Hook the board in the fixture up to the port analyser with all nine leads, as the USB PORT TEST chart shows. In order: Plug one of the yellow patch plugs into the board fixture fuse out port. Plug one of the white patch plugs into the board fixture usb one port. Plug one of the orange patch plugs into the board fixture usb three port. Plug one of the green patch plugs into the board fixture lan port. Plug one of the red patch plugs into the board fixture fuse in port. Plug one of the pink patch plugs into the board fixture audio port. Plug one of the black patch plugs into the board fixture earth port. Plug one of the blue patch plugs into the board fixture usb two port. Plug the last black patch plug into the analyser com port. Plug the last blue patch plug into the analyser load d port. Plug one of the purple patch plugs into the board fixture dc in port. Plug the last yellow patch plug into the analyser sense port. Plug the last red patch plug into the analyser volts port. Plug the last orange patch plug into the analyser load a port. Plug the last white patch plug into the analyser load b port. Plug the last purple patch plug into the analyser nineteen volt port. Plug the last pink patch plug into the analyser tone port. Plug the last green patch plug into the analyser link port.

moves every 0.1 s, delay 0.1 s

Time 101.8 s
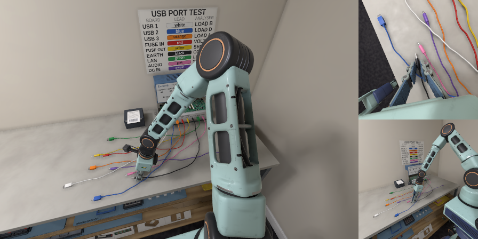C542 R456668344468595498494500600014e526529333

hold
hold
hold
hold
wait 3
R501484501500501500500
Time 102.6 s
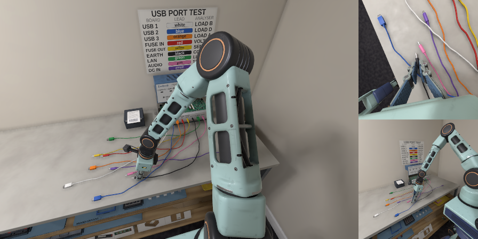C542 R456668344468595498494500600008e526529333

R503468505500502500500
R510460517500507500500
R517461531500512501500
R524470542499516501500
R529479550499519500500
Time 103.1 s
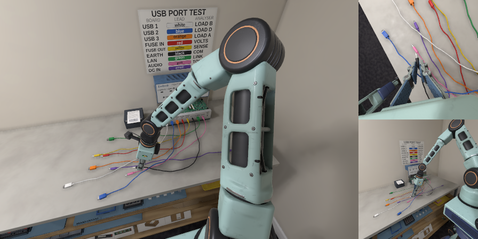C542 R460652351468595502505499600008e538522326

R530484554500521500500
R531485553500521500500
R531485553500521500500
R530485553500521499500
R530486552501521499500e503502502
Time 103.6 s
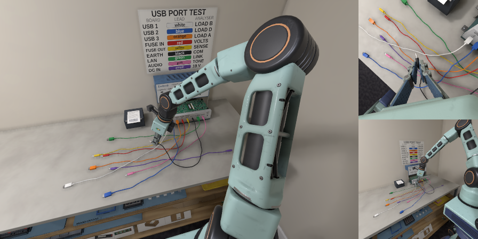C542 R477642379471595513541501591008e547522323

R530486551501521499500
R531485553501521500500
R530485552501520500500
R530485551501520500500
R530485551501521500500
